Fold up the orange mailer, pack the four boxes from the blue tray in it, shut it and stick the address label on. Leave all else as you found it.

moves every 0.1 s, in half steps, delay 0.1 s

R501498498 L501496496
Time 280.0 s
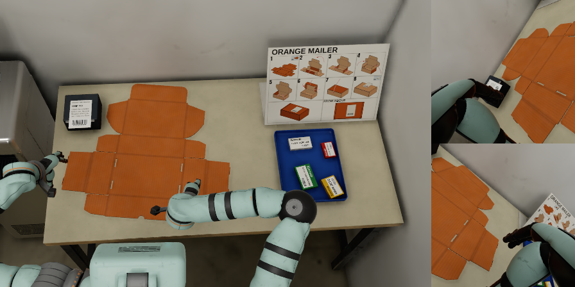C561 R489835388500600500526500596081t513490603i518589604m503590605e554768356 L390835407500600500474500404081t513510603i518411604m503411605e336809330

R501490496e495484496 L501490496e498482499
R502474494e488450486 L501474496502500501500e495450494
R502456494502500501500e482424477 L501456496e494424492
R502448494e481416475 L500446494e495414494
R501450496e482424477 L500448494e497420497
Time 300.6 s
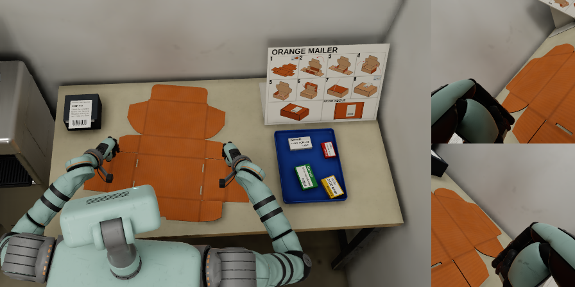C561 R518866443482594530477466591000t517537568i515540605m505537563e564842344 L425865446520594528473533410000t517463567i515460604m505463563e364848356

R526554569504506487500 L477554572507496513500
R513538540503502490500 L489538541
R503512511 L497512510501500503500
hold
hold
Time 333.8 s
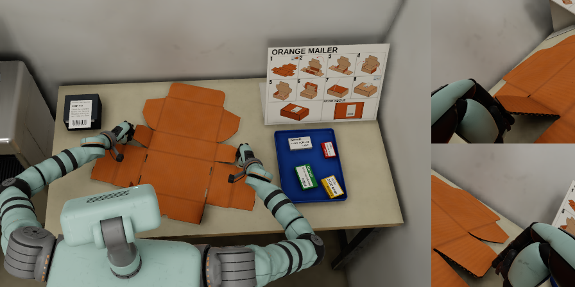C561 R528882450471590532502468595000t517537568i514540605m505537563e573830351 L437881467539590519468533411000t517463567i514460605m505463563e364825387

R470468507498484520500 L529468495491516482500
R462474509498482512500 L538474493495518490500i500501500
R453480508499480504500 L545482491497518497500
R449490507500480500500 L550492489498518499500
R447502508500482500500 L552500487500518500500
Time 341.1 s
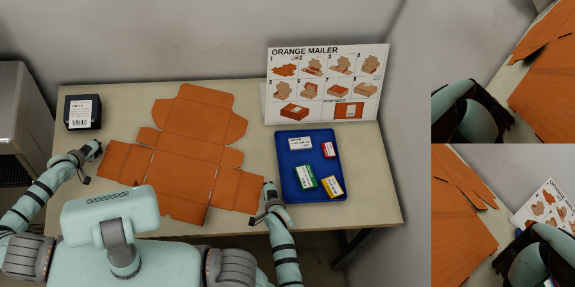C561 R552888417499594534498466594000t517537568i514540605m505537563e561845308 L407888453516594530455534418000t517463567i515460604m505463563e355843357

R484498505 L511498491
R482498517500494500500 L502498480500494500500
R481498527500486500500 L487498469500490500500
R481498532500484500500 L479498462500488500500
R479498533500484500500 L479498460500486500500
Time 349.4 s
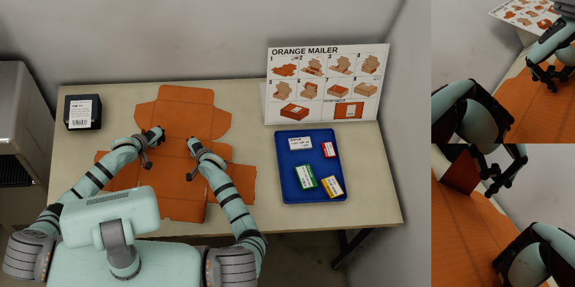C561 R487888458486594532461465585000t517537568i514541605m505537563e535850360 L463878460523594525447534422000t517463567i514460605m505463563e391846376

Ri499508501
hold
hold
R511472497498502499500 L500524500e496496507
R528438496498506499500i498508501 L500548500e496494507
R557446493500510500500i500501500 L500542500e501498503
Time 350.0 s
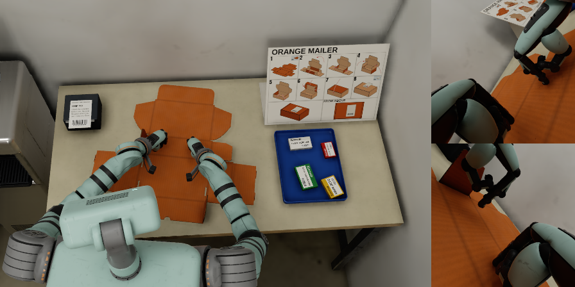C561 R488886458486594531461466585000t517537568i514544606m505537563e536850359 L464883460520594528446534423000t517463567i514460605m505463563e393847376

R586474487500516500500i501497499 L499526496e506500500
R599490485500518500500i501496499 L500512494e504500499
R602494488500518500500i499500500 Le504500501
R601496492500520500500i500501500
R597502493500520500500 Li501504499
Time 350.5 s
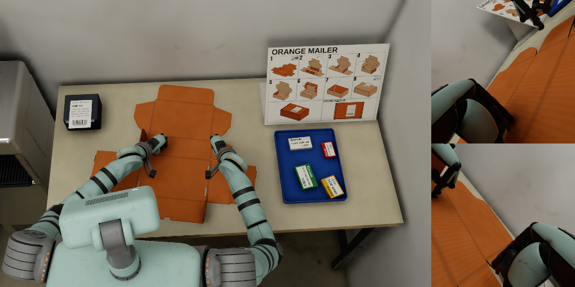C561 R510879455490594533473466590000t517537568i515540605m505537563e547849352 L463888460520594529446535424000t517463567i514457605m505463563e393847376

R576528493501514498500
R550554495501508498500
R526550498500506500500i499500500 Li501503499
R507532498 Li501504499
R492514499i500501500
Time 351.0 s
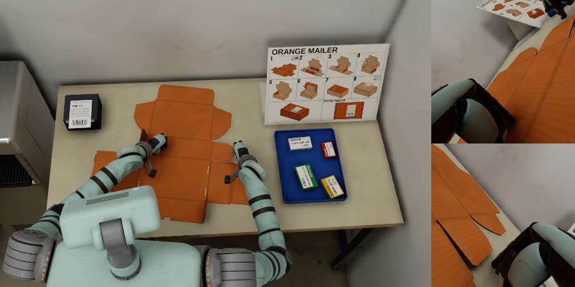C561 R528887454494594534484466593000t517537568i515538604m505537563e552849347 L463888460520594529446535424000t517463567i514458605m505463563e393847376

R485504501i500502501
R483504501
R483502501
R487492502496498511500
R493482502495498522500 Li500504498
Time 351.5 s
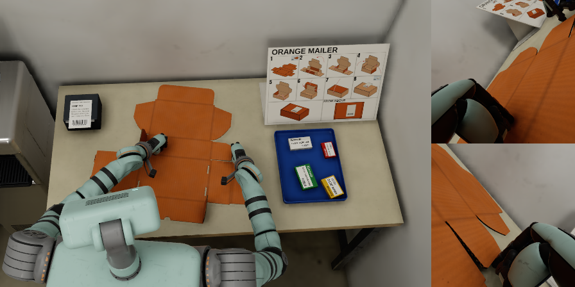C561 R525889454495594534485465593000t517537568i515540605m505537563e549851347 L463888460520594529446535424000t517463567i514458605m505463563e393847376

R493478502497500524500
R492478499497500522500i499502501 Li501504499
R492478499498500520500
R491478501495500522500
R485472501494498525500
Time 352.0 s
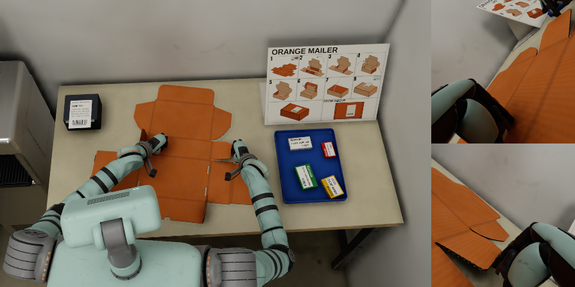C561 R524884454476592531491466594000t517537568i514540604m505537563e554848348 L464888461520594529446535424000t517463567i514459605m505463563e393847376

R478466503495494528500
R471466505497488524500
R467468504496484518500
R458472506497482510500
R450480505499480504500i499500500 Li501505498
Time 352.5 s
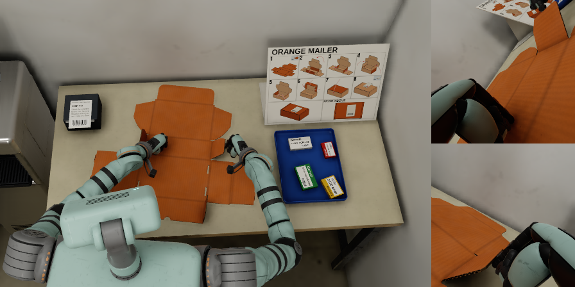C561 R518876455455586524491468594000t517537568i514540605m505537563e559843352 L464888461520594529446535424000t517463567i514459605m505463563e393847376

R446490506500480500500i500499500e481498527
R446500506500482500500i500499500
R448510506500480500500 Li501506497
R450518505500478500500i500501500 Li500505498
R452528506500484500500 Li501506498
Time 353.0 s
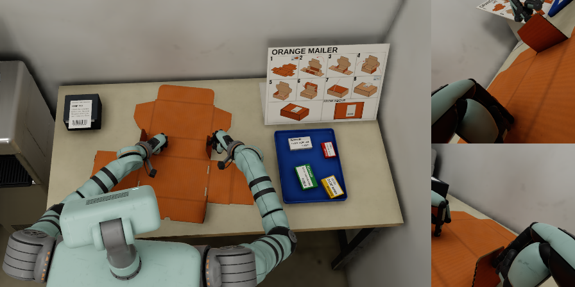C561 R503876457450585515474469591000t517537568i514540604m505537563e554841360 L464888461520594529446535424000t517463567i514458605m505463563e393847376

R453536504500490500500 Li500503499
R463540503500494500500i500501500 Li501505498
R477538501 Li501507497
R489524501
R497506501 Li502509496
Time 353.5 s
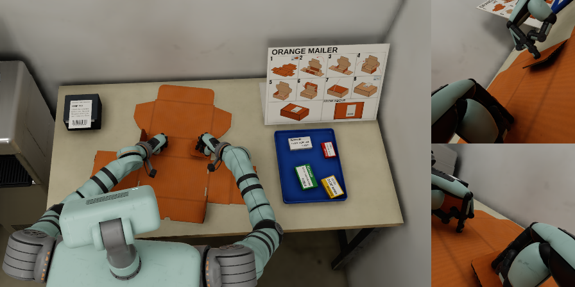C561 R493885458449585510466469589000t517537568i515538604m505537563e545844365 L464888461520594529446535424000t517463567i514458605m505463563e393847376

R503474499500504500500i499504501
R505444497500508500500
R509432497i499503501 Li501509497
R516432495501502498500
R528428484505506491500
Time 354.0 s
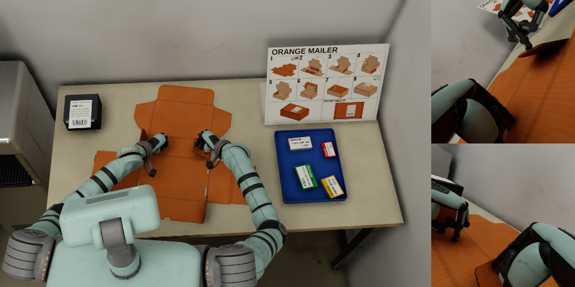C561 R493877458449585512469469590000t517537568i515539604m505537563e550842364 L464888461520594529446535424000t517463567i515459605m505463563e393847376

R536430474507510485500i500501500 Li501508497
R525456481506508489500 L499512496i501507497
R508482494
hold
Ri500501501 Li501507497
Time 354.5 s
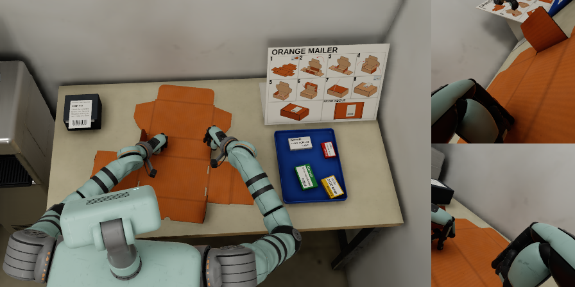C561 R500864454457589519472467590000t517537568i515538604m505537563e558839360 L464888461520594529446535424000t517463567i514460604m505463563e394847376

Li501507497
R499498497
R499500497
hold
hold
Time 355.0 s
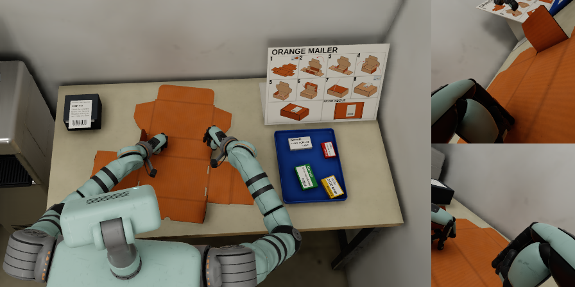C561 R500864454457588518471467590000t517537568i515539604m505537563e558839360 L464888461520594529446535424000t517463567i515461604m505463563e394847376

hold
R524498484501504496500 L497468484
R550498470503508490500 L494422473
R558494464504510489500 L491396470i499497501
R558496464504510489500e523502455 L480398471500498500500i499495502
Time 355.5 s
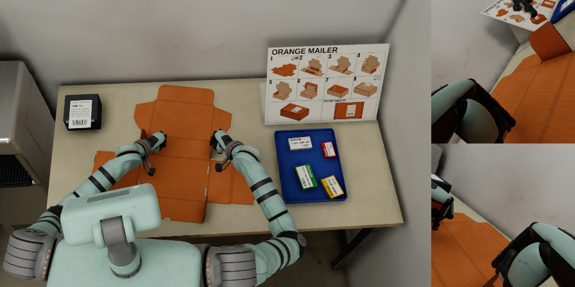C561 R507864450462590521474467591000t517537568i515540604m505537563e561839355 L463878457520594528446534423000t517464568i515465603m505463563e391848375

R557498466504510489500 L450426472499494497500i499495502
R555498467504512489500 L417456476499490497500i500499500
R553498466504512489500 L400480479499488497500i500499500
R555498467502510486500 L393492479499486497500
R557498466502510486500 L393498479498486499500
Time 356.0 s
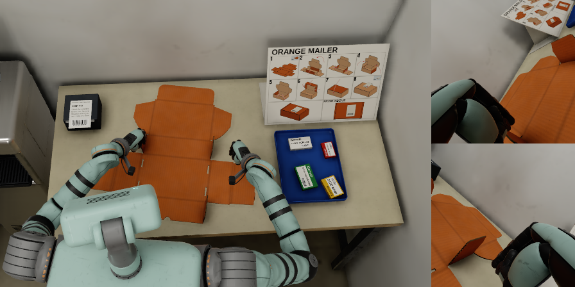C561 R524864441474593528480467592000t517537568i515540604m505537563e568839342 L445864451519594529453535419000t517463567i515461604m505463563e378849368

R557498466504510489500 L393498481498486499500
R557500466504510489500 L393498481499486497500
R556506468504510489500 L393500481499486497500
R552516468504508489500 L395506479498486499500
R546530468501506490500 L400514479500488500500
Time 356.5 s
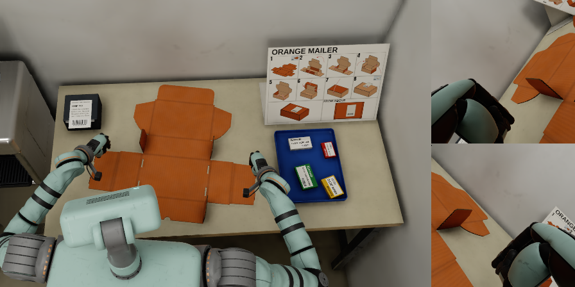C561 R540866432488594533484466593000t517537568i515540604m505537563e573836329 L415865446517594531465535413000t517463567i515460604m505463563e360847354

R538540472501504490500 L416540475503492505500
R533544477502502492500 L434560475501496509500
R519528485501500496500 L463542484
R506510494 L487514494501500503500
L498500499
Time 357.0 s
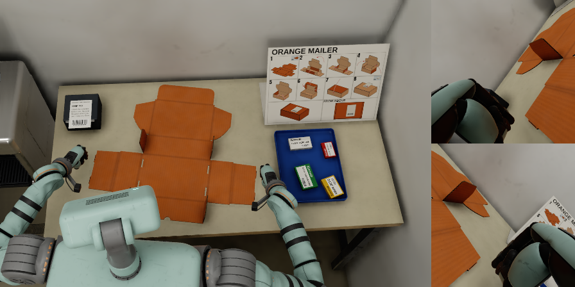C561 R549875427494594534484466593000t517537568i515540604m505537563e574836320 L398875441512594532468534412000t517463567i515460604m505463563e351844342

hold
hold
hold
R500496500 L499496496
R500494500
hold
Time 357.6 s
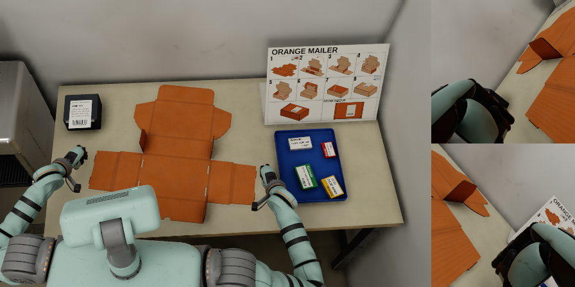C561 R549875427494594534484466593000t517537568i515540604m505537563e574836320 L398875441512594532468535412000t517463567i515460604m505463563e350844341

hold
hold
R496544499 L503542497
R494584498 L505582497
R496570499 L503570497
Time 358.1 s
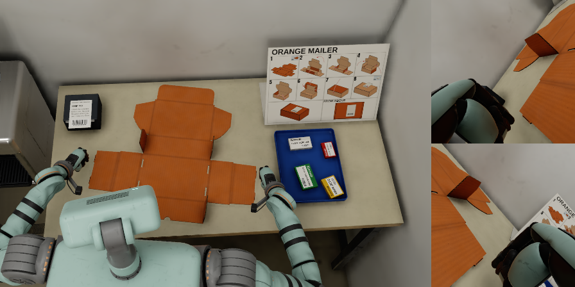C561 R548882427494594534484466593000t517537568i515540604m505537563e573837320 L398881441512594532468534412000t517463567i515460604m505463563e352845341

R498538499 L501538496
R494514498 L508514496
R486504498 L512504495i499497501
R483504501 L515504499
R485502501 L517502499499500497500
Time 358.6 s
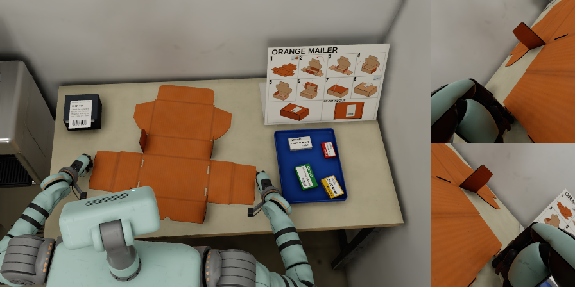C561 R546889427494594534484465592000t517537568i515540605m505537563e568841321 L400889440512594533468535412000t517463567i514458605m505463563e356848340

R489494501497500510500 L512494502495500490500
R493482502496500518500 L508482501493500483500
R491468501497498522500i500501500 L511468499493500481500
R485460500497498522500 L514458496494502479500i500499500
R475454498497500522500i499503501 L523454495492502479500
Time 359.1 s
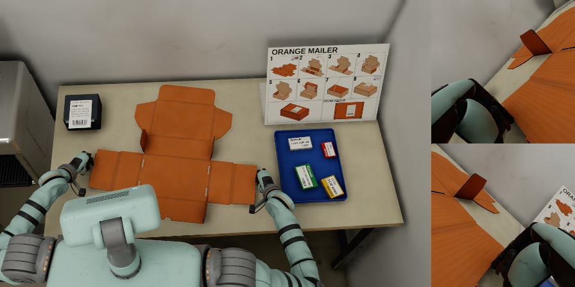C561 R545885428483593532488466593000t517537568i515538603m505537563e572838322 L401885440522593529472534410000t517463567i514459605m505463563e354846341

R466454500497500524500i499504502e506494506 L531454495492502479500
R459462504495500523500i499504502 L540462494491502476500i501504499
R456470505495500523500i499502501 L544472495491500476500
R455476504497498524500 L547476498493500477500
R455484503497498522500 L545482496492502479500
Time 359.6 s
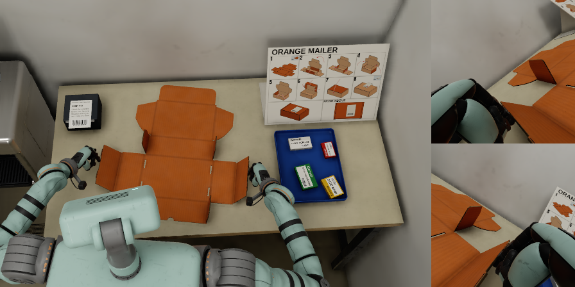C561 R536875428464589528495468595000t517537568i514542605m505537563e574836324 L410875439541589522479533408000t517463567i515462604m505463563e351844344

R468488500498500514500i500499499 L533488494
R485492500 L516494497
R509502497502500494500i500498499 L488502498503500505500
R533512494503500484500i499503501 L464510501506500514500i500500499
R542518492505500478500i500499500 L458518501508500519500
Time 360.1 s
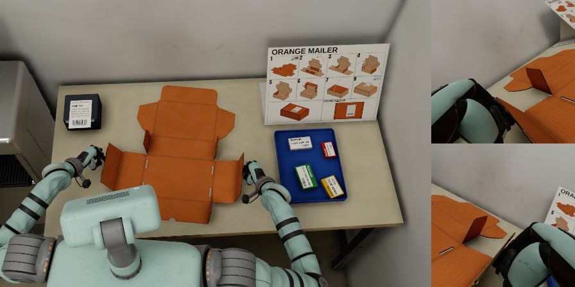C561 R533874429460587528497468595000t517537568i514540604m505537563e573837325 L413874439544587520479532408000t517463567i515462604m505463563e353845345

R540518494504500474500i499503501 L460520500509500524500
R538506493503500476500i500501500 L460506500508500521500i499498501
R538486493504500480500i500501500 L461484502507500519500i500501500
R540454494504500480500i500501500 L460454502508500519500i500500501
R537434495502500480500i500497499 L460436500507498519500i500499501
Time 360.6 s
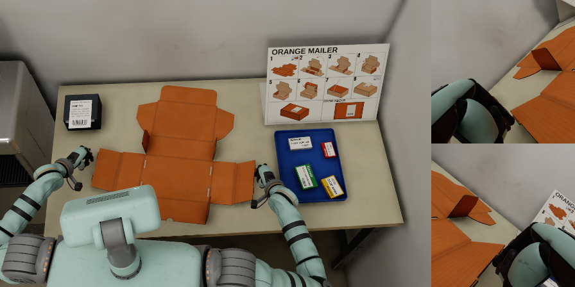C561 R545875427479593531490466593000t517537568i514542605m505537563e576834322 L402875440526593527473534410000t517463567i515462603m505463563e349842343

R523452495502500486500i500499500 L475454498505498512500
L492482499i500498501
Ri500499500
R500496500i500499500
hold
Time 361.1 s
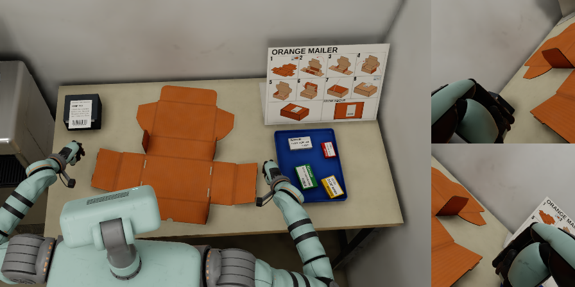C561 R549867427487594533487466593000t517537568i514541605m505537563e579829321 L397867441520593530471535411000t517463567i515459605m505463563e345839343

hold
Lt500500502i499498500
Lt500501513i499486503m500499509
Lt498515531i500469503m499488529
Lt496538534i502458500m498469539
Lt496543522i503468498m499452531
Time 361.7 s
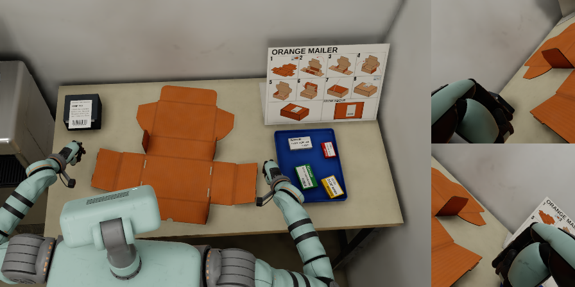C561 R549867427486594533487466593000t517537568i514540605m505537563e579829321 L397867441520593530471535411000t517465582i514447608m505462575e345839343

Lt498533506i503479496m500464513
L499496497t499516498i502489497m500479501
Lt500507498i501493498m500489499
hold
hold
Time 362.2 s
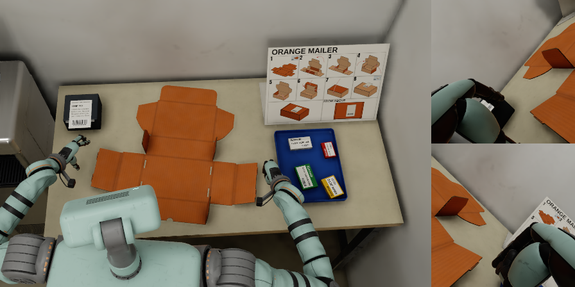C561 R549867427486594533487466593000t517537568i514540605m505537563e579829321 L397867440520593530471535411081t513509604i517414605m503414605e345838343

Rt500500503i500504501m500500501
Rt499496519i499518504m499502513
Rt497479534i500533503m498515532
Rt496459531i502542499m498541539
Rt497457516i504530497m499548527
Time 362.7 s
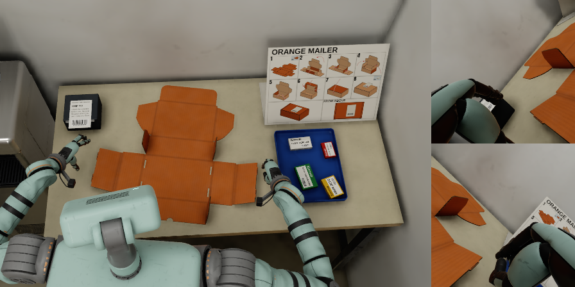C561 R549867427486594533487466593014t515527595i514564608m504543587e579829321 L397867440520593530471535411081t513511603i517411604m503411605e345838343

Rt499474503i503519496m500533509
Rt500488498m500518500
Rt500494499
Rm500505500
hold
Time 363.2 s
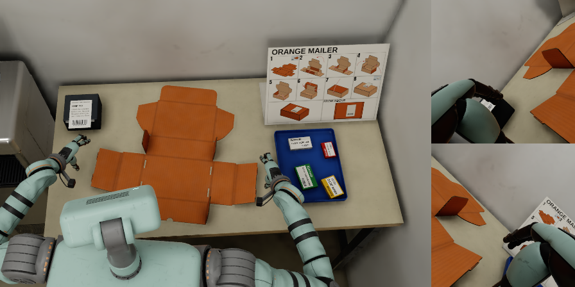C561 R549867427486594533487466593081t513490603i517589604m503589605e579829321 L397867440520593530471535411081t513511603i517411604m503411605e345838343

hold
R468486500495480494500t500509501i500496501m500495500 L518492483498516506500t500491501i500504501m500505500
R436476503491462489500t500515501i500490501m500489500e527456553 L538488466495534509500t500485501i500510501m500511500
R426474502490454486500t499515501i500488501m500488500e524452564 L544486460494538511500t499485501i500512501m500512500
R424474501488454486500t499512500i501488500m500488500e518454569 L546486460494538511500t499487500i500512500m500512500
R422476500487454488500t500512500i501489500m500488500e508464574 L547486458495538509500t500487500i500511500m500512500
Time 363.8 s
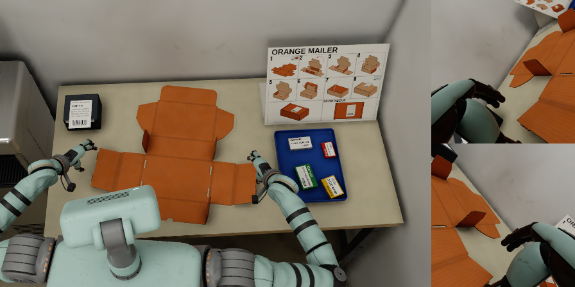C561 R538864427487596525464472589065t513502604i517579605m503580605e583822330 L404866435519595524452530417065t513498604i517421606m503420605e340832346

R418480501489452488500t500513500i500489500m500488500e497478577 L547486458495540509500t500487500i500511500m500512500e487470534
R411486503491454489500t500513500i500488500m500488500e483496581 L547484458493540510500t500494500i500511500m500512500
R406492506491456489500i500488500m500488500e469508585 L547484458493538510500t500496500i500505500m500505500
R403498507491456489500t500503499i500497499m500498499 L547486458494540511500t500497500i500506500m500505500
R401502508492458491500t501514497i500491498m500495499 L544488460494540511500m500501500
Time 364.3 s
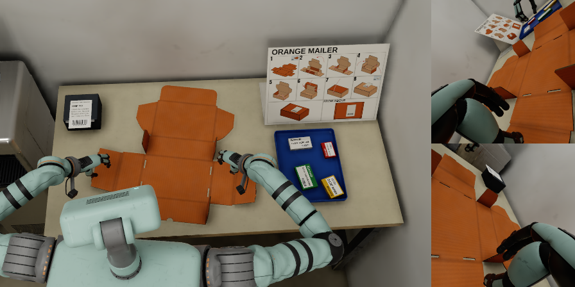C561 R515861428492599511427487567029t512520605i518561606m503561605e581819351 L417863423516598513424520439034t513484605i517437606m503437605e337824355

R401504508494460492500t500499500i500499500m500499500 L544492460497540510500t501487497i500510498m500505499
R403506507494460492500t501509498i500492499m500495499 L544498460497538510500t500498500i500503500m500501500
R405514508494462492500t500496501i500501501m500499500 L544504460499538510500t500502500i500498500m500501500
R412526508496464492500t500504500i500498500m500499500 L542508459499540510500
R420544506497470495500t499495501i500502501m500500501 L541512458501540511500
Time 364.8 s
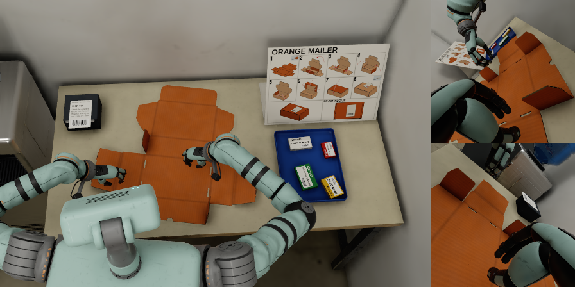C561 R489864431498600502406498535016t513527603i518554605m503557604e564822373 L429862413509599506405510470024t513478604i517443605m504440605e341822366

R431558507499474497500t500496501 L540516460501538511500
R439568508500478500500 L540516460501538511500
R448566506502482501500i500501500 L537514463501536509500
R468540500502490501500t500499500 L524508478503522505500
hold
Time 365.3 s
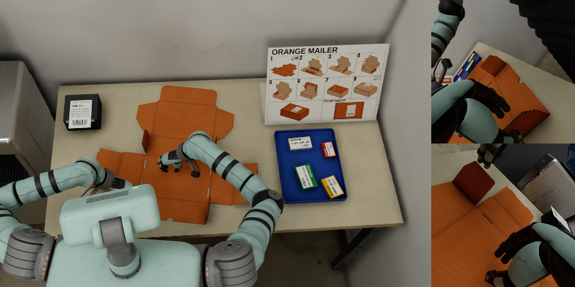C561 R470880433501600499401501511021t513522605i518556605m503557605e544829382 L439867402501600506400501506028t513481604i517440605m504440605e349825375

R501500498502500501500 L501498496
R503498499
hold
hold
hold
hold
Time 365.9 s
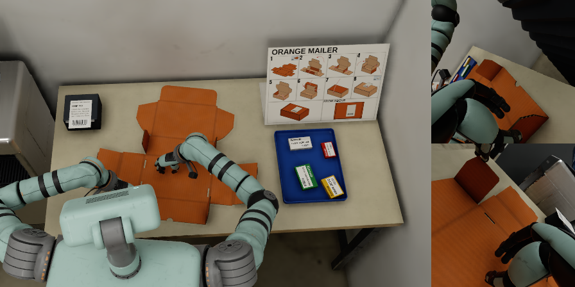C561 R468882434501600500400501509022t513522604i518557605m503557605e542830382 L440868402501600506400500509028t513481604i517440605m504440605e350825376

R503498499
hold
R503496499
hold
hold
R501518498 L503516497t500496500i500505500m500504500
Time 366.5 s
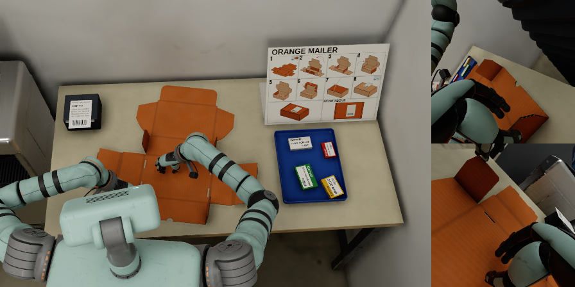C561 R469882434501600500400501509022t513522604i518557605m503557605e542830382 L440868402501600506400500509028t513481604i517440605m504440605e350825376

R501536498 L506534495e513526485
R501530496 L506540495i500505500m500504500e514530483
R499518496 L503538497t500497500i500505500m500504500
R501518496 L503522497t500497500i500505500m500504500
R503522499 L503502499i500505500m500504500
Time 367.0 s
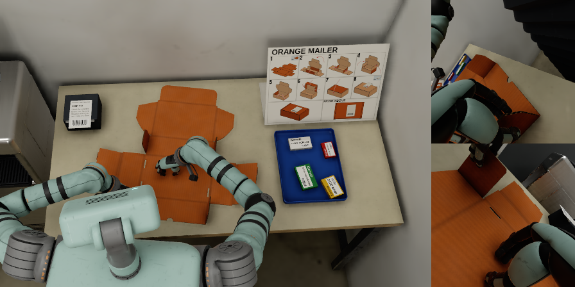C561 R469887434500600500400500509022t512521604i518556605m503556605e540832381 L441877401501600506400500509017t513476604i517447605m504446605e352830372

R503524499 Lt500497500i500505500m500505500
Rt500502500 Lt500497500i500505500m500505500
Ri500502501 Lt500497500i500506500m500505500
Lt500496500i500506500m500505500
Rt500503500i500500501m501500500 Lm500505500
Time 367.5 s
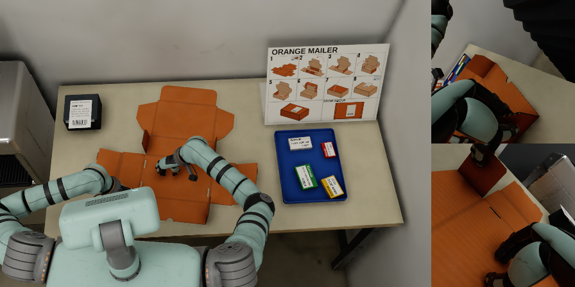C561 R468888434501600500400501509022t513520604i518555605m503556605e539832381 L441877401501600506400500509006t513472604i517455606m504453605e353831372

Rt501508499i500497500m500499500 Lt500496500m500504500
Rt501510498i500496499m500498499 L501498504t499500500i500503499m500500499
Rt501509498 Lt500493498i500507498m500501499
Rt501508499i500497499m500499500 L501500504t501486495i499511496m500503498
Lt502481492i498513494m500505497
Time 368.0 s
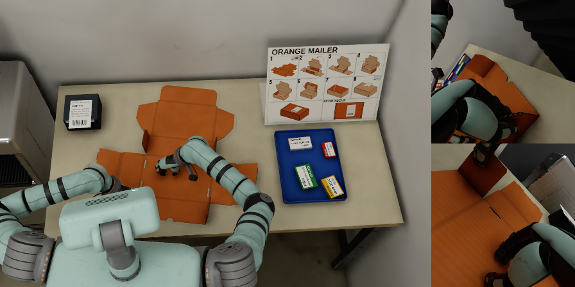C561 R468888434500600500400500509022t513520604i518555605m504554604e539832381 L441877401501600506400500509000t513470604i518458605m504457604e353831372

Rt501509498i500496499 Lm500504498
Li497513494m501505498
L501494509t501481493
L502486520
Rt501511498i499495499 L505482531
